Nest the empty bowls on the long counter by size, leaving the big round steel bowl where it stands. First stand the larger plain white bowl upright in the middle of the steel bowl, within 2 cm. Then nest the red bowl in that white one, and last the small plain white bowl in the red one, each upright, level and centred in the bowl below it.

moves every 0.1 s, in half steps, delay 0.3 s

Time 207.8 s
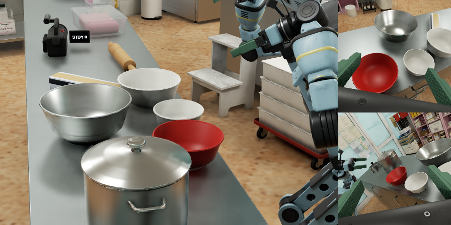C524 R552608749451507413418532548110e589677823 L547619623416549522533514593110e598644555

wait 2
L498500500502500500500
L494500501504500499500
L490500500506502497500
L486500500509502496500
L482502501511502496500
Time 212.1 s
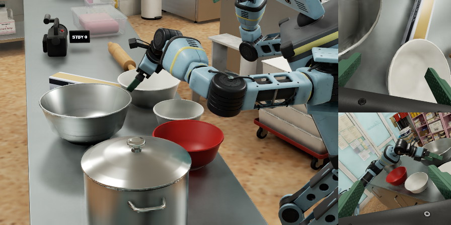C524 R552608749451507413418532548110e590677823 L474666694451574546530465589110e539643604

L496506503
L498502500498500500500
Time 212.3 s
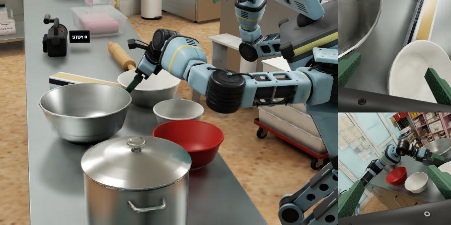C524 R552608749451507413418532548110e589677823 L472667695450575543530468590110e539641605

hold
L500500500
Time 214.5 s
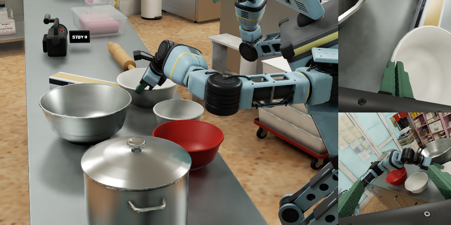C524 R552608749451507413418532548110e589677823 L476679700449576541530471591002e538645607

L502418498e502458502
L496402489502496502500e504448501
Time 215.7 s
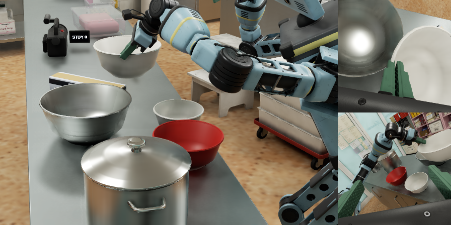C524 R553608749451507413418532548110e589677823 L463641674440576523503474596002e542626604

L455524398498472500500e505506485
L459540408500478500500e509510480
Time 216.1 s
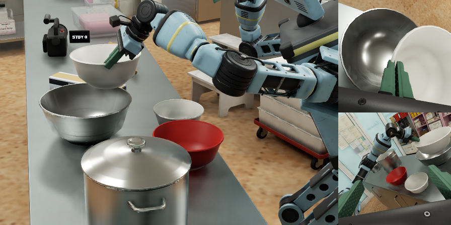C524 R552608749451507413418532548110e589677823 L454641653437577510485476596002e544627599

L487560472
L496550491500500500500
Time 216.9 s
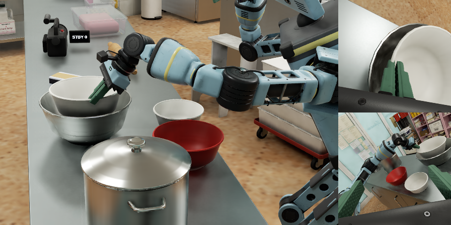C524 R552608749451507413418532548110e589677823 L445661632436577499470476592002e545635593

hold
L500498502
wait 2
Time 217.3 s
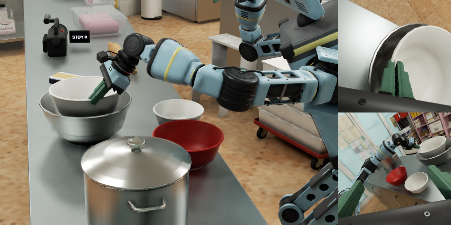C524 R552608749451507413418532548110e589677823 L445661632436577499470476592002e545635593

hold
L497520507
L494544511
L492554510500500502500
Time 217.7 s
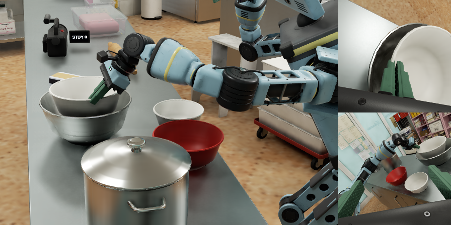C524 R552608749451507413418532548110e589677823 L445661632436577499470476592002e545635593

L495550505
L498542502
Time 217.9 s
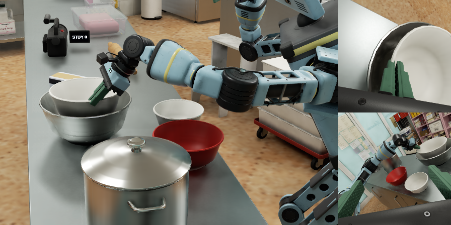C524 R553608749451507413418532548110e589677823 L444664633436577499470476592002e545636593

L500530500
L500518502
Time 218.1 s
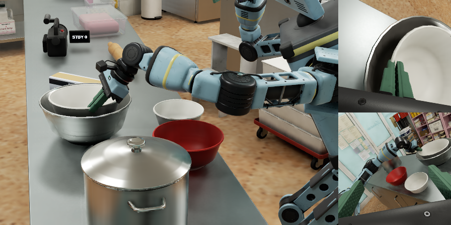C524 R552608749451507413418532548110e589677823 L443670634435576499470476592002e544638594

L500508500500500500510
L500502500500500500507
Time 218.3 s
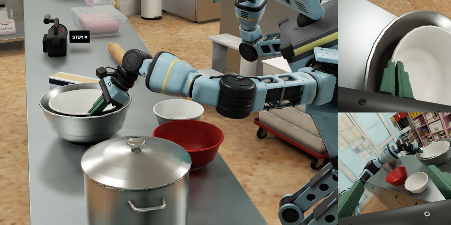C524 R552608749451507413418532548110e589677823 L443674634435576499470476592002e544641594

hold
hold
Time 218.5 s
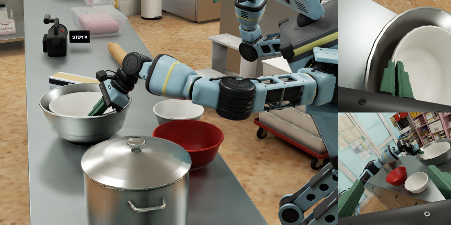C524 R552608749451507413418532548110e589677823 L443676635435576499470476592002e544642593

hold
hold
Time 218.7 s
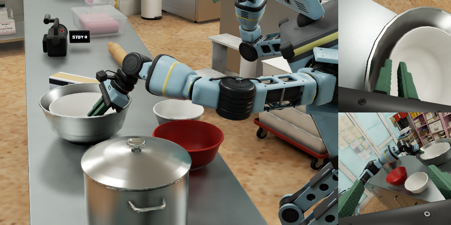C524 R553608749451507413418532548110e589677823 L443676635435576499470476592008e544642593

hold
L503480493
L510458486
L524440473
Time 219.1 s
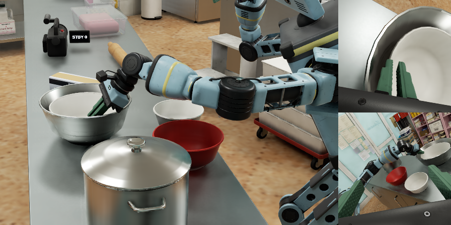C524 R552608749451507413418532548110e589677823 L443676635435576499470476592008e544642593

L542434464
L563440452e544478441
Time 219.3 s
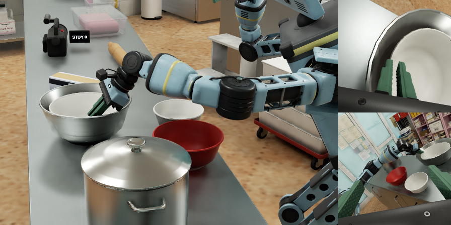C524 R552608749451507413418532548110e589677823 L444673634435576499470476592008e545641593

L578458447500500500525e560488426
L588476446502500502500e572498424
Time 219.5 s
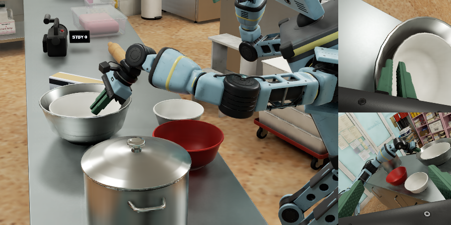C524 R552608749451507413418532548110e589677823 L447666630435576499470476592008e546639591

L594488447503498504500
L596498448
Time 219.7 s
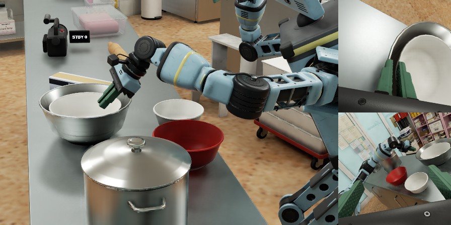C524 R552608749452507413418532548110e589677823 L454660625435576499470476592008e551637584

L597500450500500502500
L595502451501500504500
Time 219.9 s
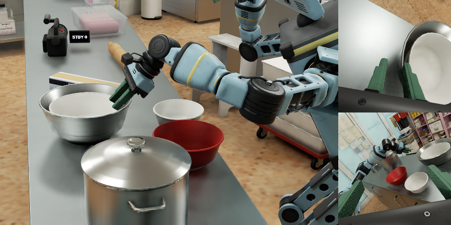C524 R553608749451507413418532548110e589677823 L464658619434575499470475592032e559636576

L596502448503498504500
L596502448503498504500
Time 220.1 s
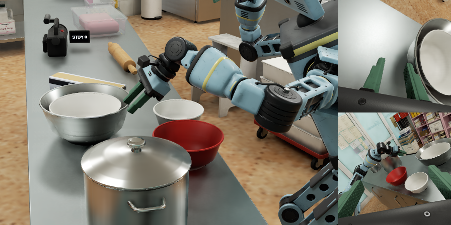C524 R553608749452507413418532548110e589677823 L475657613433574499470475592033e568638568

L596502448
L597506450501500504500
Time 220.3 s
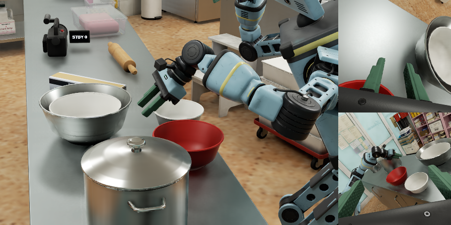C524 R552608749452507413418532548110e589677823 L482657609431573498471474592033e578640562

L597508450503500504500
L593516453502500502500e616530487
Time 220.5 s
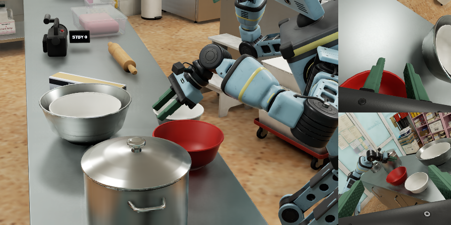C524 R553608749452507413418532548110e589677823 L493657603430571498470473592033e589642557

L586524458500498502500e609534497
L568534472e592528504
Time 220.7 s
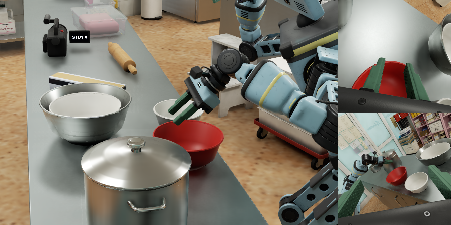C524 R552608749452507413418532548110e589677823 L503657598429570498471472591033e601644554

L548542485e572518505
Re502500500 L524542498e542512507
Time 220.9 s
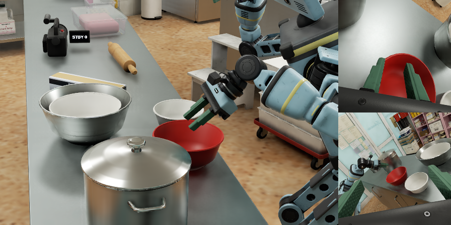C524 R553608749451507413418532548110e589677823 L516660591428569498471471591033e614647553

L507532503
L500520502
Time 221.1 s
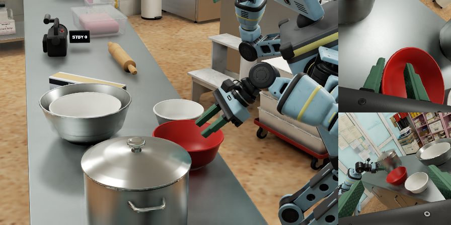C524 R553608749451507413418532548110e589677823 L522662589427569498470471591033e625651553

L500508502
hold
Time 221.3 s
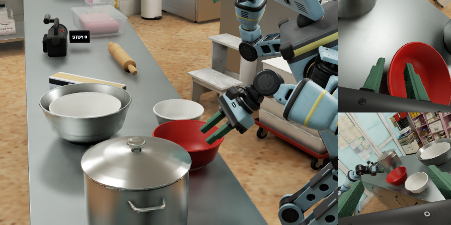C524 R553608749451507413418532548110e589677823 L525667588427569498470472591033e630652554

hold
hold
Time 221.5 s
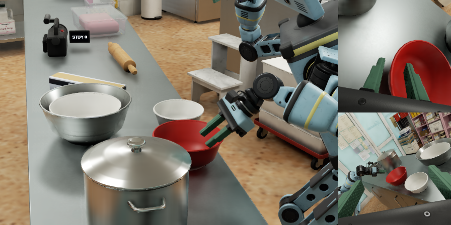C524 R552608749451507413418532548110e589677823 L525669589428569498470472591033e631652554

hold
L500500498
hold
L500502498
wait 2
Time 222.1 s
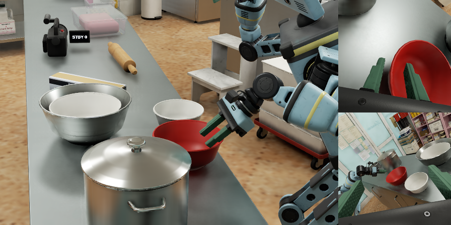C524 R553608749451507413418532548110e589677823 L525669589428569498470472591033e631652554

hold
L487512506
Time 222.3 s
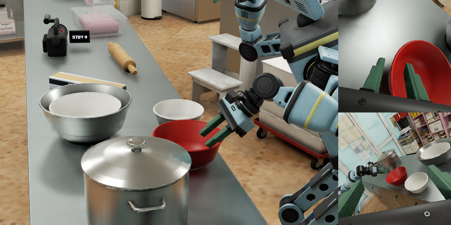C524 R552608749451507413418532548110e589677823 L525669588428569498470472591033e631652554

L474526513
L474538515
L482544515
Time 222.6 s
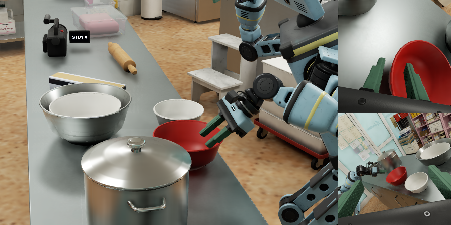C524 R552608749451507413418532548110e589677823 L525669588428569498470472591033e631652554

L492538512
L497528509
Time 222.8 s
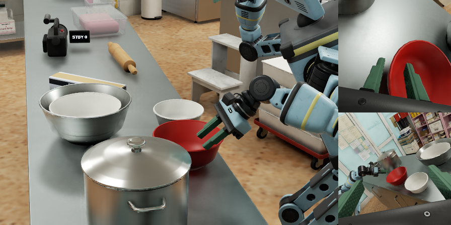C524 R553608749451507413418532548110e589677823 L522672590428569498470471591033e628651554

L499516504
hold
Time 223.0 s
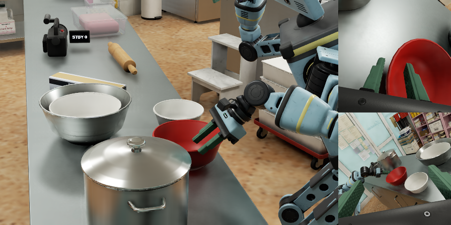C524 R552608749451507413418532548110e589677823 L520677591428569498470471591033e626650553

L500500500
L500498500500500500467
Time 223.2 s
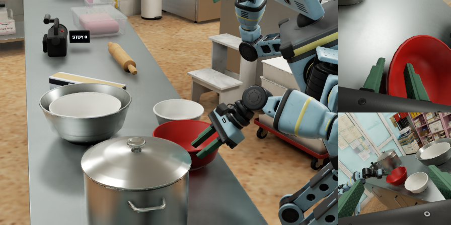C524 R553608749451507413418532548110e589677823 L519680592428569498470471591033e626650553

hold
L500500500
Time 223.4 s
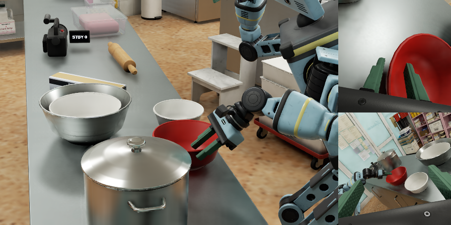C524 R552608749451507413418532548110e589677823 L519681593428569498470471591033e625650553

hold
hold
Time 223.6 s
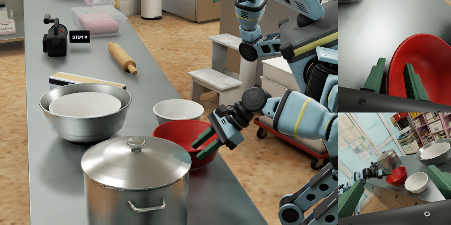C524 R553608749451507413418532548110e589677823 L519681593428569498470471591033e625650553

hold
hold
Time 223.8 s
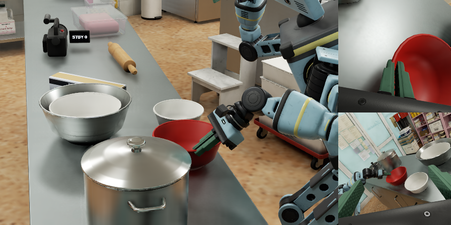C524 R552608749451507413418532548110e589677823 L519681593428569498470471591003e625650553

hold
L500484500
L500464500
L500444500e490506500
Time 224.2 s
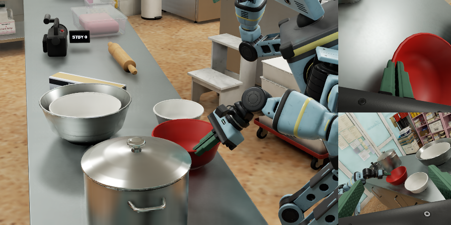C524 R552608749451507413418532548110e589677823 L519681593428569498470471591002e625650553

L498428502
L491412506
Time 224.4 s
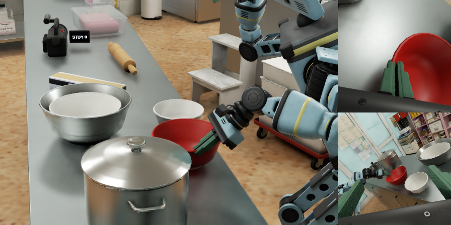C524 R552608749451507413418532548110e589677823 L519680592428569498470472591002e625650553

L480404512
L461410521500500500500
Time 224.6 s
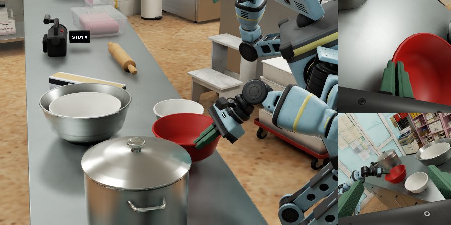C524 R552608749451507413418532548110e589677823 L519676592428569498470472591002e624650553

L444418530498500498500
L430436539496500499500
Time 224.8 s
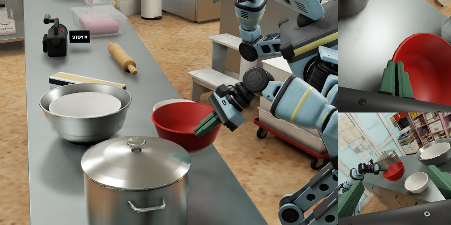C524 R553608749451507413418532548110e589677823 L519665593428569498470472591002e620650553

L421452545496500499500
L413466548496500499500
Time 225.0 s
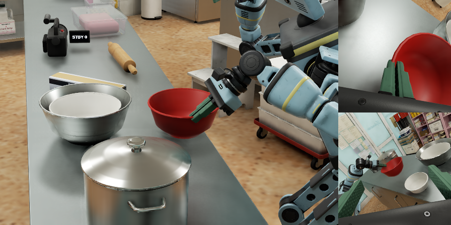C524 R553608749451507413418532548110e589677823 L516657594428569498470472591002e612647553

L410476551496500499500e402464542
L410488551
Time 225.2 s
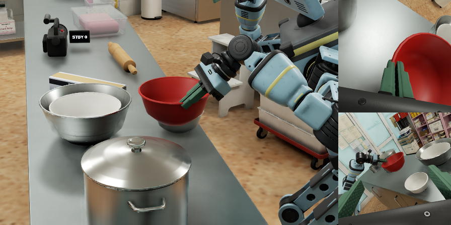C524 R552608749451507413418532548110e589677823 L510648598429570497470473592002e599643554

L411492548496500501500
L410498551496502499500
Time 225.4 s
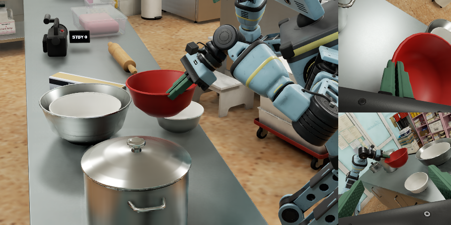C524 R552608749451507413418532548110e589677823 L501644603429571496470475592002e587640558

L408500551496502499500
L409502549496500499500
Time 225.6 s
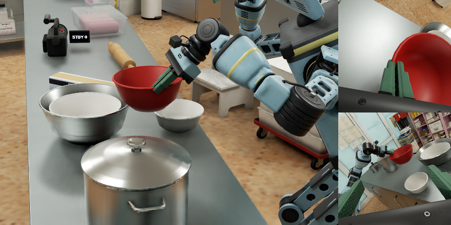C524 R552608749451507413418532548110e589677823 L488642610430571495469477592002e577636563

L409504549e433482569
L409508549496500501500e440484572
